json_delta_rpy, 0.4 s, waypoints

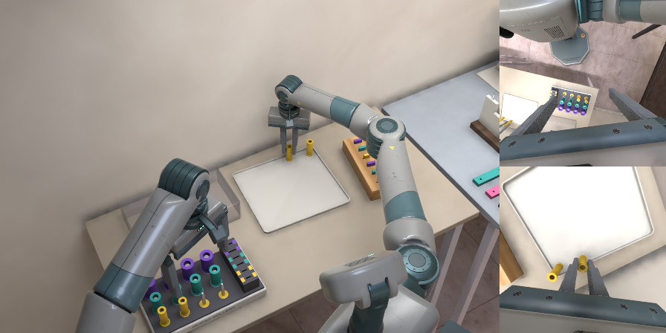R 691 -572 52, 0 0 -100, 87 50 0, 22. L 369 132 488, 0 0 -100, 0 100 0, 128. Base. Camera -198 573 1550, 46 -49 -74, -76 -65 -4

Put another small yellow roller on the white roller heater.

{"right": {"position": {"x": 0.0, "y": 0.8, "z": 63.6}, "grip": 0.00}, "left": {"position": {"x": -0.1, "y": -0.2, "z": 0.0}}, "base": {"forward": -0.1, "left": 0.0, "turn_left": 0.0}}
